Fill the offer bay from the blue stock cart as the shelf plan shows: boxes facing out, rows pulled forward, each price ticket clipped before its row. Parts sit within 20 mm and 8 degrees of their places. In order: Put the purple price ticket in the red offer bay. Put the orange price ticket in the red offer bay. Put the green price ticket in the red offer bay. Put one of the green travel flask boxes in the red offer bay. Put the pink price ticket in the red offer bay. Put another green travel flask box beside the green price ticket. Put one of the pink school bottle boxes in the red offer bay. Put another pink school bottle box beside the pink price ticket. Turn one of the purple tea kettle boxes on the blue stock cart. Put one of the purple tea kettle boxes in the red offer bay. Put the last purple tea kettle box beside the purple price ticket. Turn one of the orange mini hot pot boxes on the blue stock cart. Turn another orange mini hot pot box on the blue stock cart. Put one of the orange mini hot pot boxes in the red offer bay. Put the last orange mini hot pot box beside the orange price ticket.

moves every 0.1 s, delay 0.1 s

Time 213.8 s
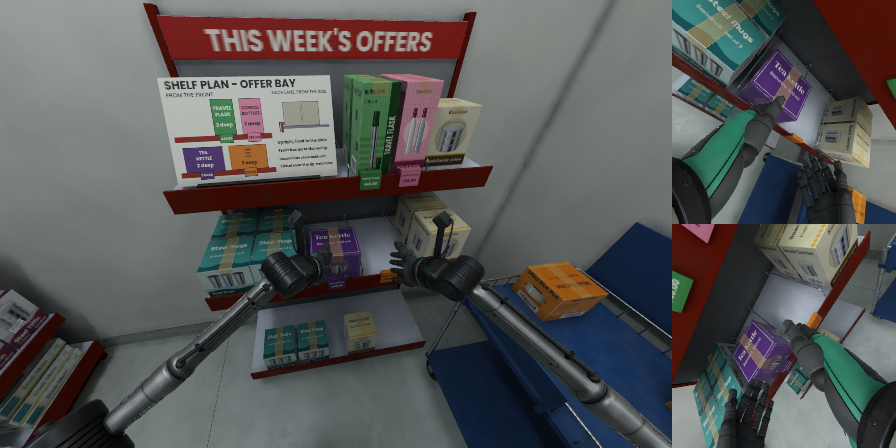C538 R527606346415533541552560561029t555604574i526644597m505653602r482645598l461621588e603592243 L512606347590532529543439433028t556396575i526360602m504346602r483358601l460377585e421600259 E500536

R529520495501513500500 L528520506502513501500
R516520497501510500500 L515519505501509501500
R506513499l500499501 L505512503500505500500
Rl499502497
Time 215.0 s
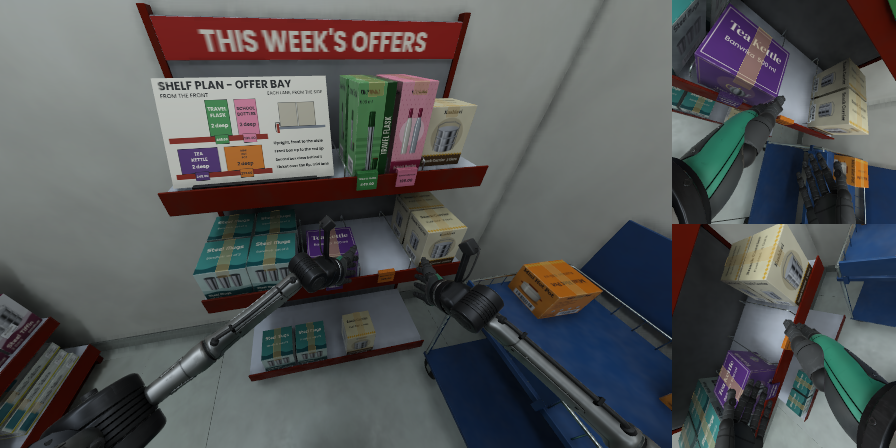C538 R540614344425532557563559550029t555604574i526644597m505653602r482645598l460621588e604594233 L525615348594532511529441425028t556396575i526360602m504346602r483358601l460377585e427599265 E500536

B508501468
B510500461
B511501455
B513501449
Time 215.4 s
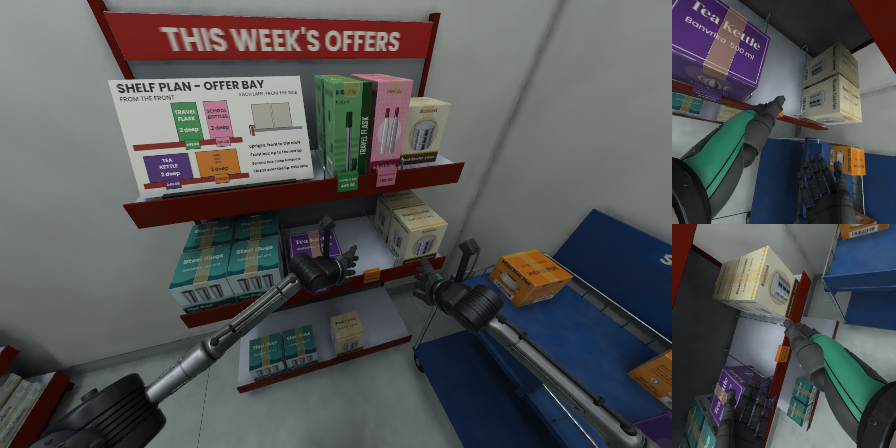C538 R540614344425532557563559550029t555604574i526644597m505653602r482645598l461620588e604594233 L525615348594532511529441425028t556396575i526360602m504346602r483358601l460377585e427599263 E500536

B514501444
B516500439
B517501433
B518501428
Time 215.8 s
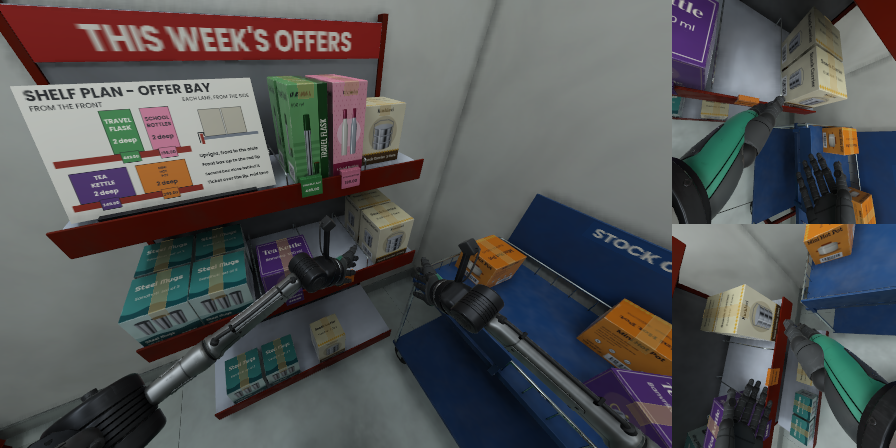C538 R540614344425532557563559550029t555604574i526644597m505653602r482645598l461620588e604594233 L525615348594532511529441425028t556396575i526360602m504346602r483358601l460377585e427599263 E500536

B519501424
B520500421
B521501417
B521501414
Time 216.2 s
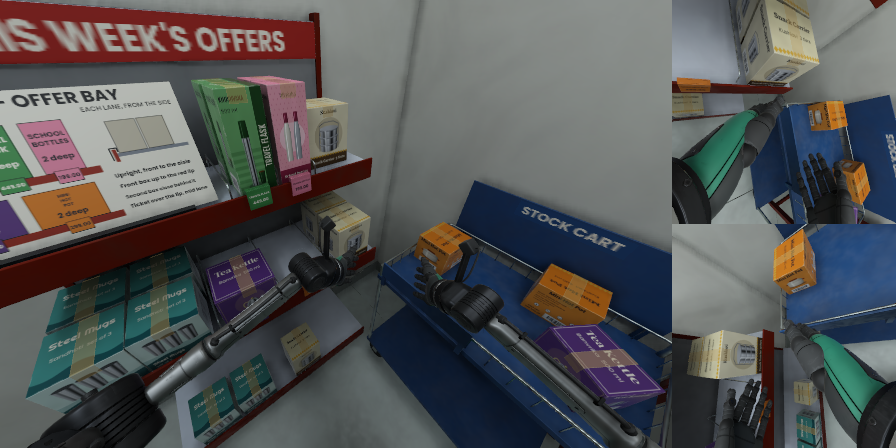C538 R540614344425532557563559550029t555604574i526644597m505653602r482645598l461620588e604594234 L525615348594532511529441425028t556396575i526360602m504346602r483358601l460377585e426599262 E500536

B522501412
B523500410
B523500408
B523500407
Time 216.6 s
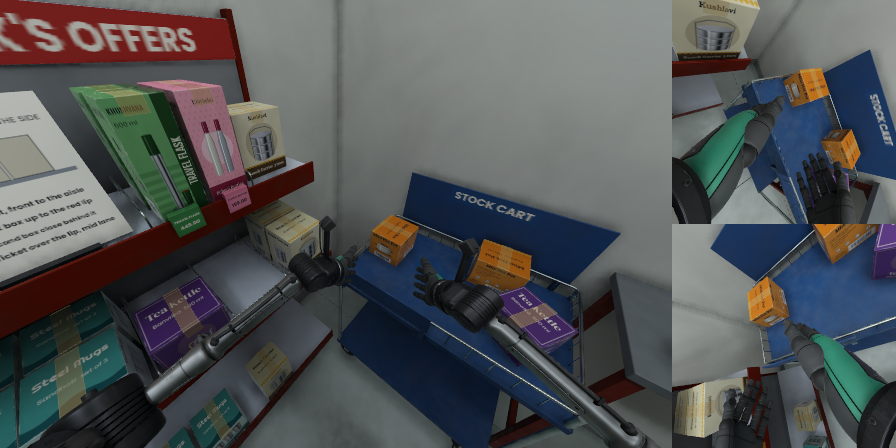C538 R540614344425532557563559550029t555604574i526644597m505653602r482645598l461621588e604594234 L525615348594532511529441425028t556396575i526360602m504346602r483358601l460377585e426599262 E500536

B523501407
B524501407
B523501407
B523501408
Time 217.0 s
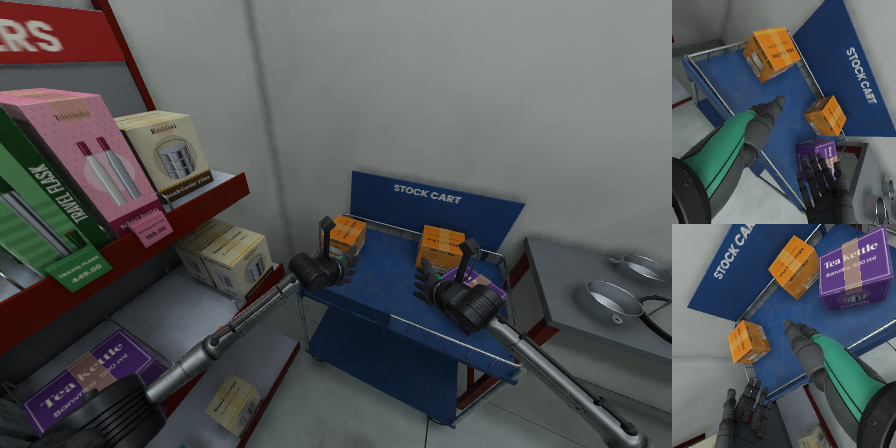C538 R540614344425532557563559550029t555604574i526644597m505653602r482645598l461621588e604594234 L525615348594532511529441425028t556396575i526360602m504346602r483358601l460377585e426599262 E500536

B522501410
B522500412
B522500415
B521501418
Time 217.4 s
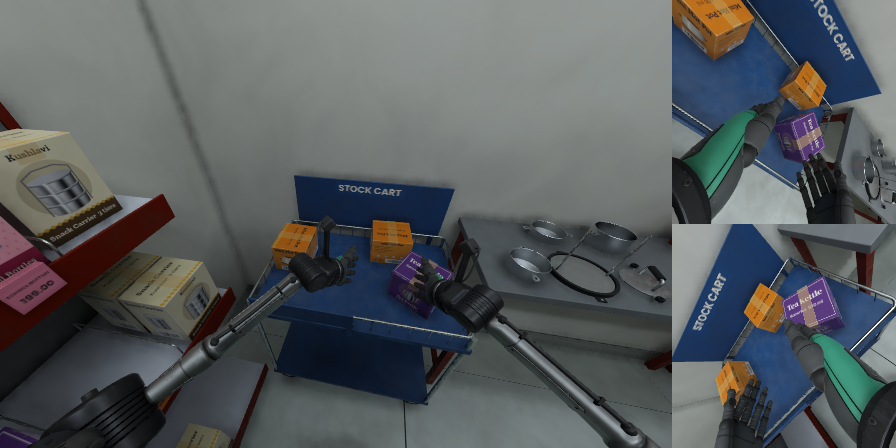C538 R540614344425532557563559550029t555604574i526644597m505653602r482645598l461621588e604594234 L525615348594532511529441425028t556396575i526360602m504346602r483358601l460377585e426599262 E500536

B520501421
B519501425
Rl500499501 B518501429
Rl499502497 B516501434
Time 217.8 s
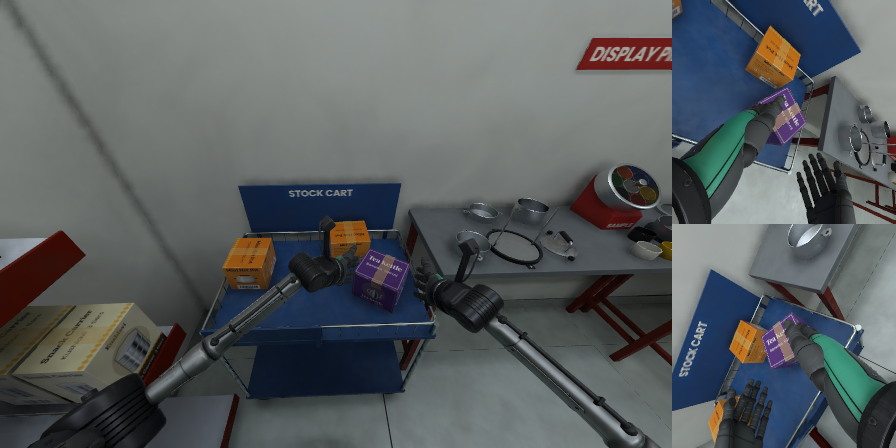C538 R540614344424532557563559550029t555604574i526644597m505653602r482645598l461621588e604594233 L525615348594532511529441425028t556396575i526360602m504346602r483358601l460377585e427599262 E500536

B515500439
B514501445
B513501450
B511501456
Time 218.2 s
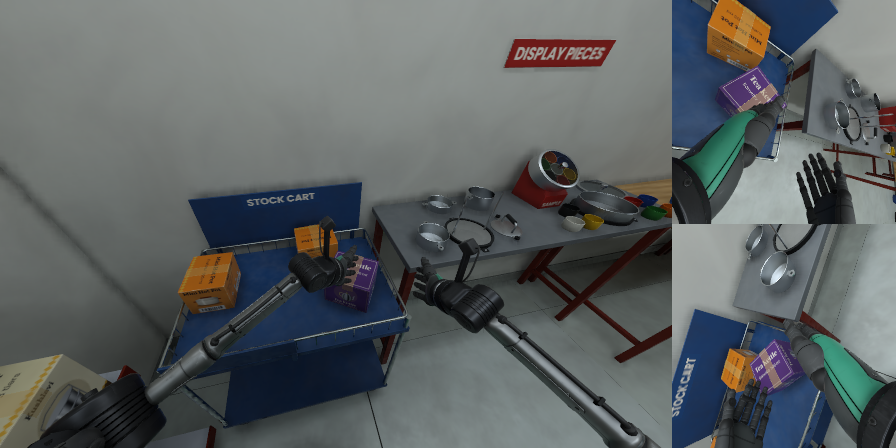C538 R540614344424532557563559550029t555604574i526644597m505653602r482645598l460621588e604594233 L525615348594532511529441425028t556396575i526360602m504346602r483358601l460377585e427599263 E500536

Rl500502497 B509500462
B508501469
B506501475
B505500482
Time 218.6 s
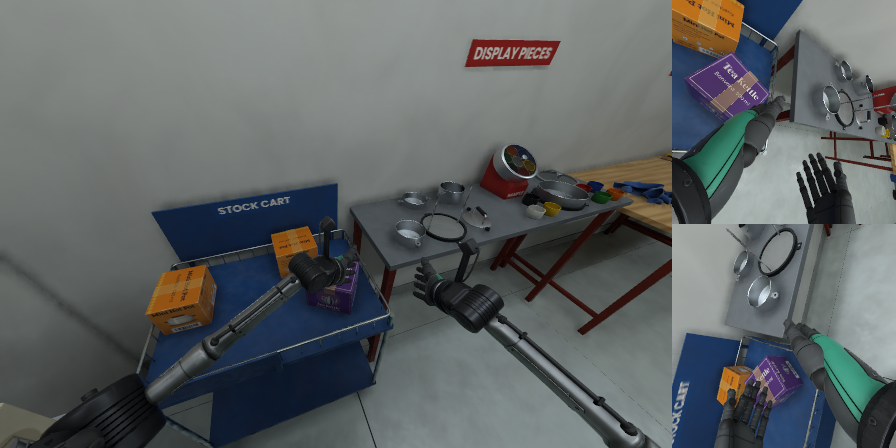C538 R540614344424532557563559550029t555604574i526644597m505653602r482645598l461620588e604594232 L525615348594532511529441425028t556396575i526360602m504346602r483358601l460377585e427599264 E500536

B503500489
hold
hold
hold
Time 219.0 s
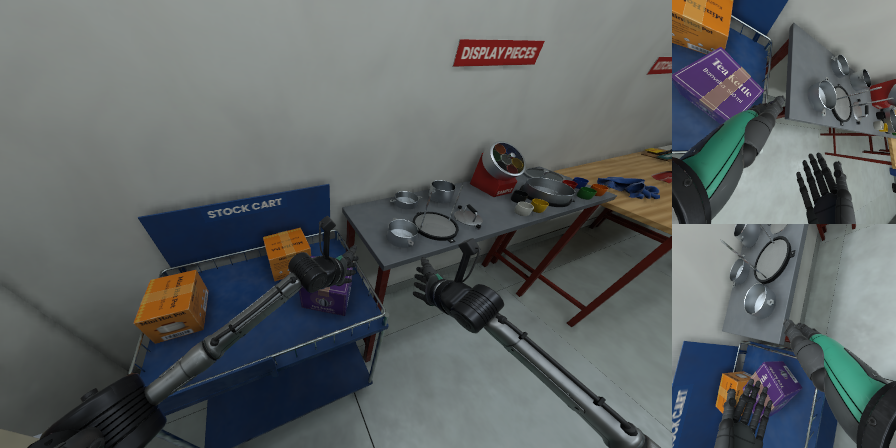C538 R540614344424532557563559550029t555604574i526644597m505653602r482645598l461620588e604594231 L525615348594532511529441425028t556396575i526360602m504346602r483358601l460377585e427599265 E500536

hold
hold
R498501500 L498501500
R490504501 L490504501
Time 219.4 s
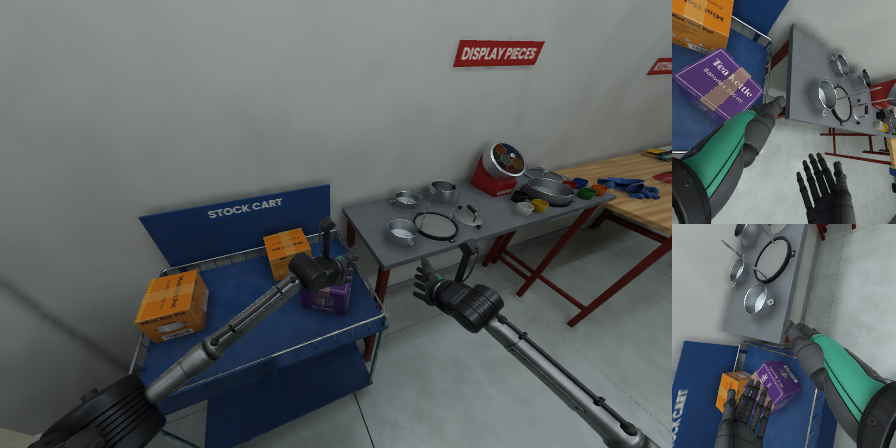C538 R540614344425532557563559550029t555604574i526644597m505653602r482645598l461620588e604594232 L525615348594532511529441425028t556396575i526360602m504346602r483358601l460377585e427599265 E500536

R478508501500499500500 L479508501500499500500
R465511502 L465511501
R455511503e468520512 L455511502500499500500
R449509504500499500500e464520516 L449509503500499500500
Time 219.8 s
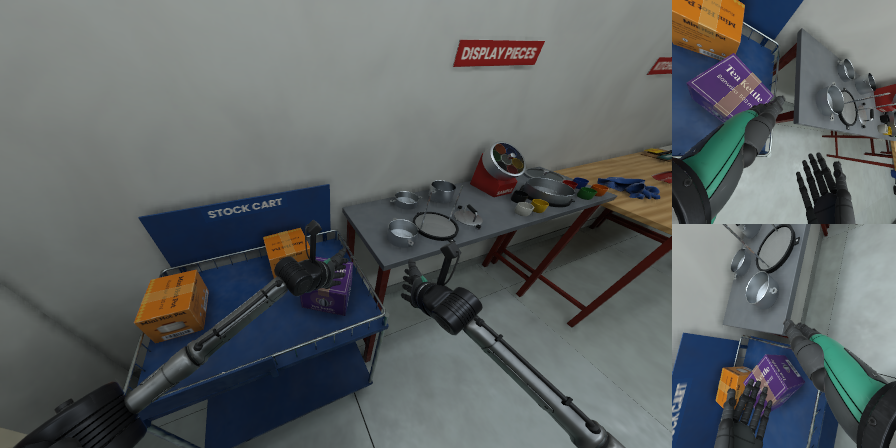C538 R530618345424532557563559551029t555604574i526644597m505653602r482645598l461620588e598598234 L515618349594532512530441425028t556396575i526360602m504346602r483358601l460377585e422598262 E500536

R447507504e462518517 L447507504500498500500
R447507505500499499500e460516517 L448508505
R449507508500499499500 L449509507500499500500
R456513511500498500500 L455514510500499500500
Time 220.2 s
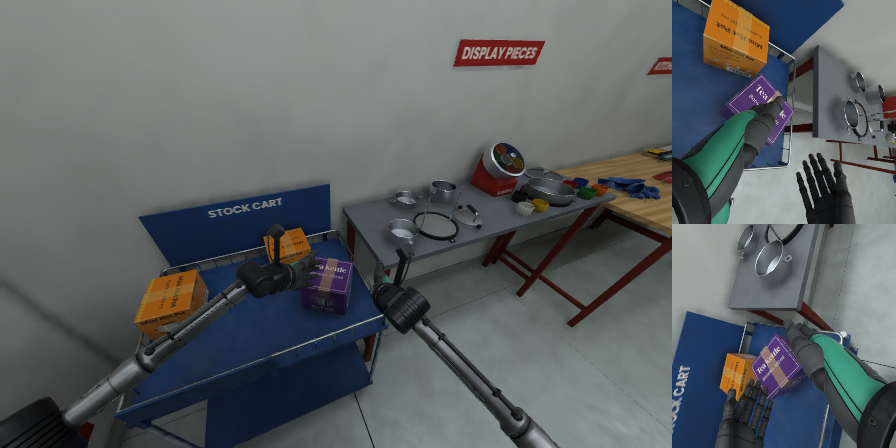C538 R510621347423532556562558552029t555604574i526644597m505653602r482645598l461621588e583605240 L495621351594532514531441426028t556396575i526360602m504346602r483358601l460377585e409594257 E500536

R464519513 L463519513500498501500
R476520512499499500500 L476519512
R487516510 L487516510e499497503
R496509506 L495509505e500498503
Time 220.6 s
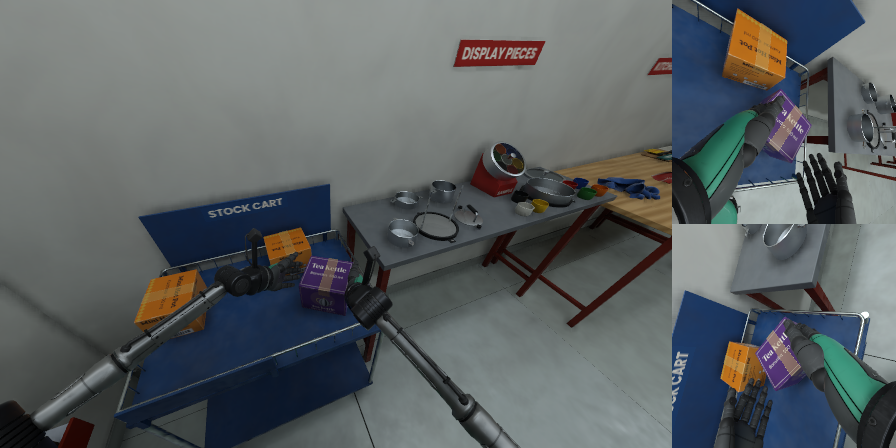C538 R497628351422532554561559553029t555604574i526644597m505653602r482645598l461621588e570608245 L481628355593533515533441426028t556396575i526360602m504346602r483358601l460377585e403591255 E500536

L499503502e500499501
hold
R501500499
hold
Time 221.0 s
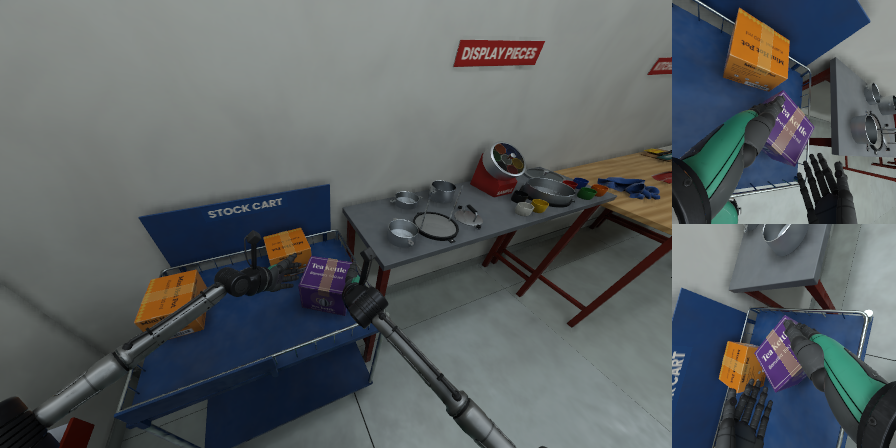C538 R496629353422532554561559553029t555604574i526644597m505653602r482645598l461621588e568608247 L481630356593533516533441426028t556396575i526360602m504346602r483358601l460377585e403591256 E500536

hold
Rl500499501
Rl500502497 L501499500
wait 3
R501508506 L502508505
R502516511501499500500l499502497 L503516510
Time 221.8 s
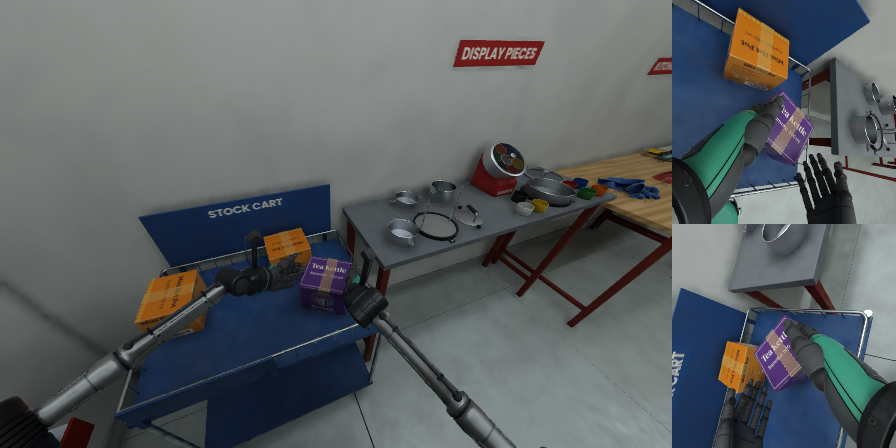C538 R496630353422533554561559553029t555604574i526644597m505653602r482645598l461621588e569608247 L481629356593533516533441426028t556396575i526360602m504346602r483358601l460377585e403591256 E500536

R502522516e498497510 L504522515501499500500
R502522517e497497512 L504523516
R502522517 L505524516
R502523515 L504523515500499500500
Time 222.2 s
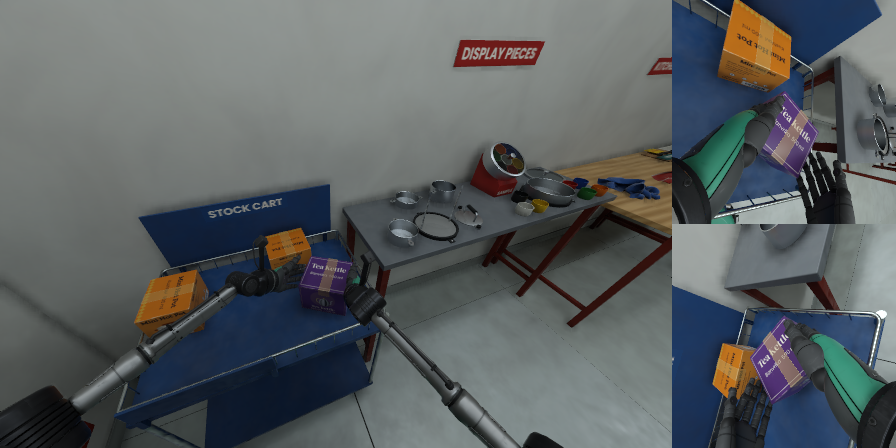C538 R497638359422532554561558554029t555604574i526644597m505653602r482645598l461620588e568607250 L482638362593532516533442426028t556396575i526360602m504346602r483358601l460377585e408593259 E500536

R502520513 L504521513
R501516511l499503496 L504517510
R497509507 L506510506i500497496
R493503504500500500500l499503496 L508503501i500497496
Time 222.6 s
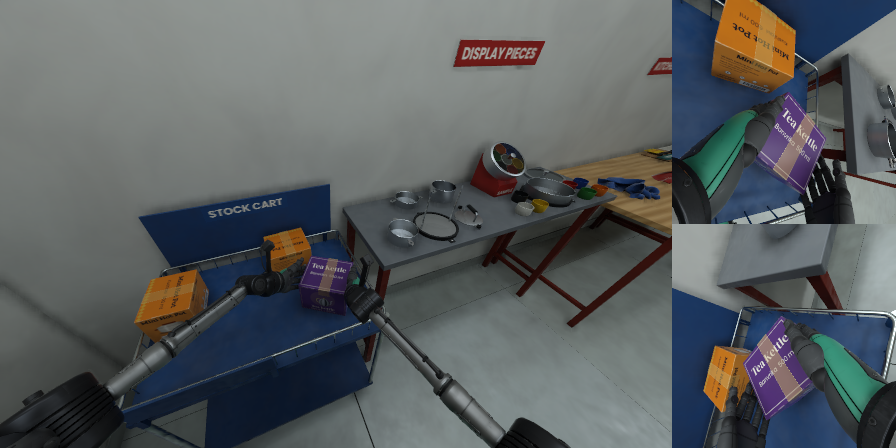C538 R497646364422532554561558554029t555604574i526644597m505653602r482645598l460621587e565606254 L484646367593532517534442426028t556396575i526359600m504346602r483358601l460377585e415594264 E500536

R491500502i500501499l500502496 L510500498i501497495r500497496
R489499502r500500499l500501497 L511499497i501497496r500498496
R488499502i501500500l500501497 L512499497i501498496r499498497
R487498502r500498502l499500498 L513499496i501498497m500500499r500503502
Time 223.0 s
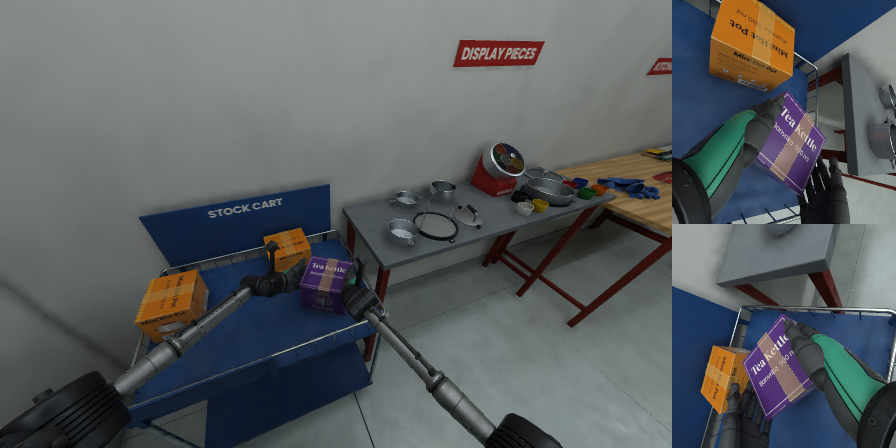C538 R496647365423534554563557553032t555604574i527646594m505655600r482647595l460624584e562606255 L486646367592534518536443426030t556396575i527356596m504346601r483355597l460377585e417595265 E500536

Ri501498502m500497504r500499502l500497501 L513499496i501499498r499500498
R490498501501498503500l499497501 Li501500498m500501501r499504502l500501502
Rm499496505r500497504l499499499 Li501499497m500502502r499501499
Ri500496504m499496505l499500497 Li501499497m500502502r499503500
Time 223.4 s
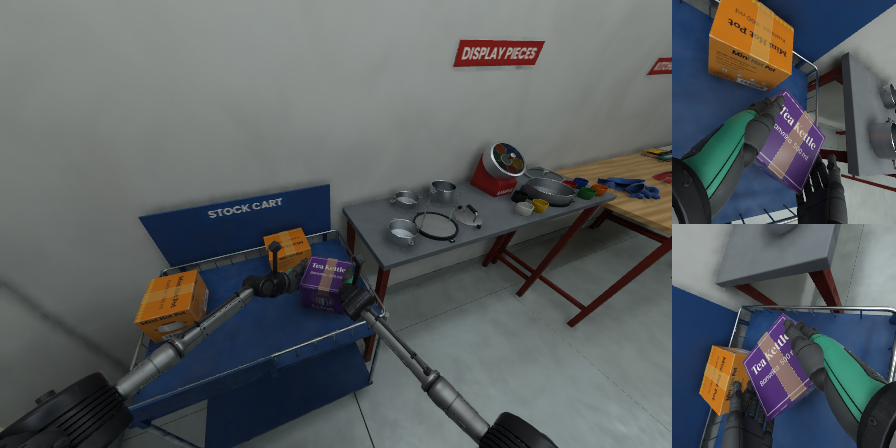C538 R495647366424535555564557552032t555604574i527647593m505656599r482648594l460624582e560606255 L487647367592535519537443426033t556396575i527353592m504344598r483352594l460374582e418595264 E500536

Ri500496504m499495505l499499499 Li501500498m500503504r499501499l500503503
Ri500495504m499495506r500496504l499499501 Li500502500m500505506r499502501
R493498499i500495505m499495506r499496505l500499504 L507498498i500503502m500506507r500503503l500503504
Ri500496503m499494507r499495506 L506498498i500503504m500504506r500503504l500504505
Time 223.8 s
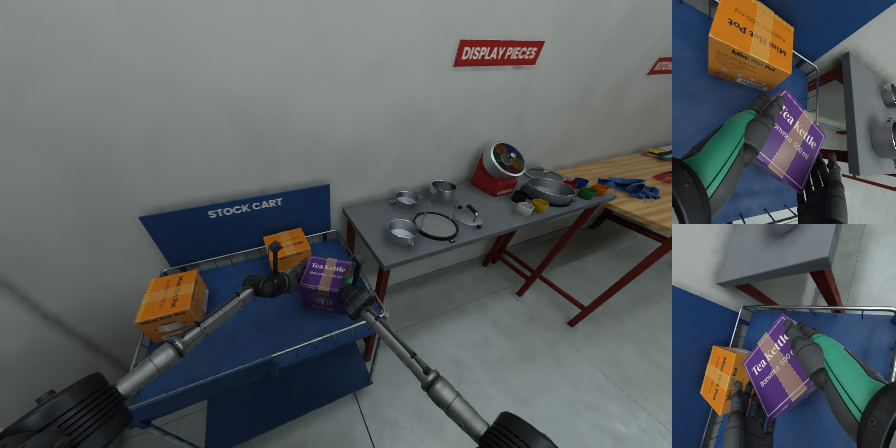C538 R495647366424534555563557552032t555604574i527646593m505656599r483647594l459624580e560606255 L487647367592535519537443426033t556396575i528353590m504344598r482353592l460375582e418595264 E500536

R495497499i500496503r499494507l501498504 Li499502504r500503504l501505505
Rr499493507l501498503 Li499502505m500505507r500503504
R494498499i500496504m498493508r499494506 Li499502504m500504505r500503504l501504503
Ri499495505r499494507l501498503 L508498497i500502504m500505506r500502504l501504504
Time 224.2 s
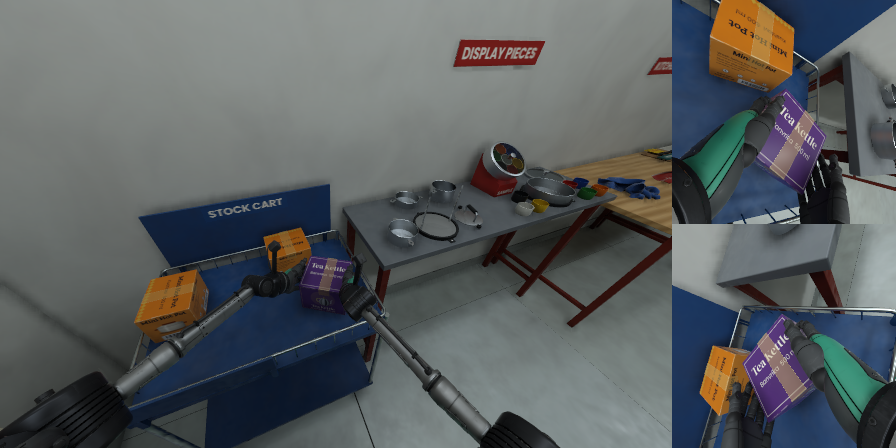C538 R495647366424535555563557553031t555604574i527644594m505655600r482646596l459624582e560606255 L486647367592535519537443426031t556396575i527355593m504345600r482355595l460377585e417595264 E500536

Ri499495506m498493508 Li500502503r501502504l501503502
Ri499495506r499494507l501498504 Li500503503m501505505r501502504l501503501
R492496499l501497504 L509496497i500503504m500504504r501503504l500501500
R492489499i499495506m499494506l501497505 L509489497m500505505l500501499
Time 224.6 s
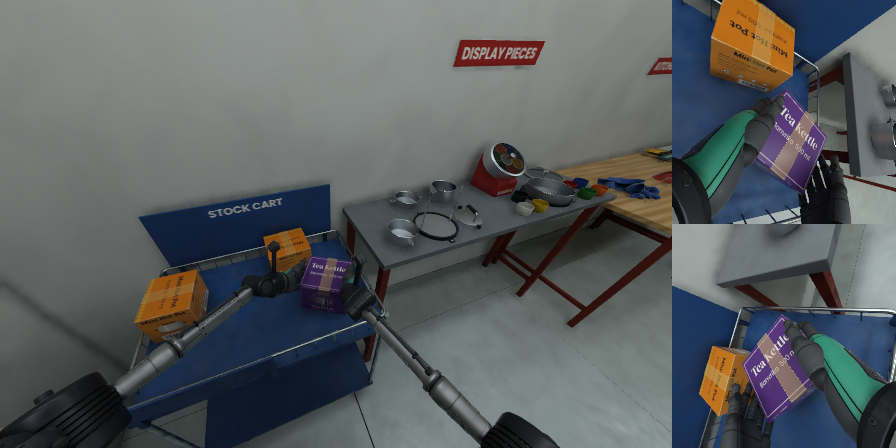C538 R495647366424535555564556553030t555604574i527644595m504654602r482646597l460624584e560606255 L486647367592535519537443426030t556396575i527356595m504346602r482355597l460378586e417595264 E500536

R492480499i500495506r500494506l501498502e506498504 L509481497i500502503m501504504l500502500
R492473500i500494507l501498502 L510474497500502496500i500503504m501505505r501503504
R492469499i501494507m500494506l502497503 L510471495m501504503l500501501e492494501
R494466497501496503500r501495505l501498502 L513467492500501497500i500504504m501505504r501503504e490495499
